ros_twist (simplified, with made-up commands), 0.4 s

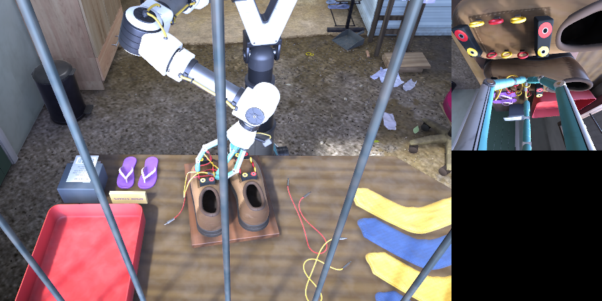R 515 -239 914, 5 -46 -89, 80 -51 31, 37, tips 0 -9 199, 5 4 200, -52 30 200. Base. Camera 1298 -305 1835, -69 8 -72, 14 99 -2

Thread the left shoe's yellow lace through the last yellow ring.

twist: {linear: {x: 0.000, y: 0.000, z: 0.000}, angular: {x: 0.00, y: 0.00, z: 0.00}}
gripper: {position: 0.035}
thumb: {thumb_x: 0.000, thumb_y: -0.001, thumb_z: 0.003}
index: {index_x: 0.008, index_y: -0.003, index_z: -0.002}
middle: {middle_x: 0.000, middle_y: 0.000, middle_z: 0.000}
cmd_vel: {linear: {x: 0.000, y: 0.000}, angular: {z: 0.000}}
